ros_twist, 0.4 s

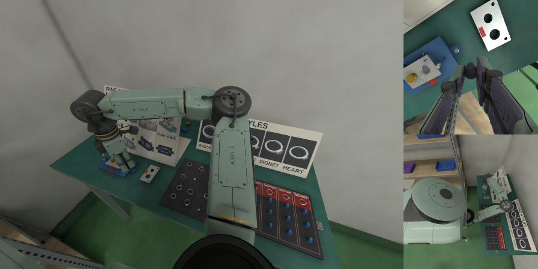R 441 410 898, 0 0 -100, -48 -87 0, 17. Base. Head 20 42. Camera 235 29 1337, 70 25 -67, 34 -94 0

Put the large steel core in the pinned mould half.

twist: {linear: {x: 0.038, y: 0.146, z: 0.041}, angular: {x: 0.01, y: -0.01, z: -0.70}}
gripper: {position: 0.000}
cmd_vel: {linear: {x: 0.000, y: 0.000}, angular: {z: 0.000}}
head: {pan: 0.00, tilt: 0.00}
